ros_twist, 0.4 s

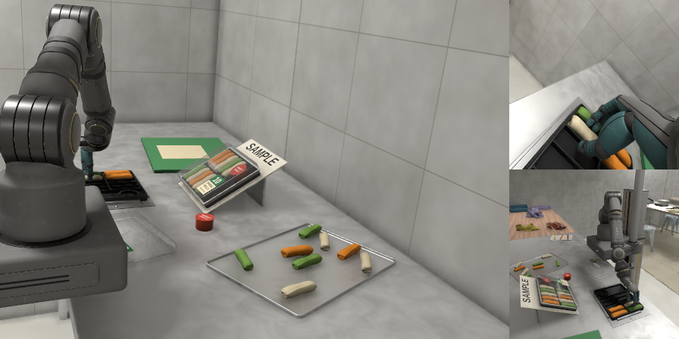R 204 547 30, 0 9 -100, 0 100 9, 24, tips 11 17 105, 18 53 106, 3 53 105. Base. Camera 13 -848 510, 41 86 -30, 91 -41 9

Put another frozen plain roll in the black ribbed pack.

twist: {linear: {x: 0.051, y: -0.127, z: 0.083}, angular: {x: -0.01, y: -0.02, z: 0.02}}
gripper: {position: 0.024}
thumb: {thumb_x: 0.000, thumb_y: 0.000, thumb_z: 0.000}
index: {index_x: 0.000, index_y: 0.000, index_z: 0.000}
middle: {middle_x: 0.000, middle_y: 0.000, middle_z: 0.000}
cmd_vel: {linear: {x: 0.000, y: 0.000}, angular: {z: 0.000}}
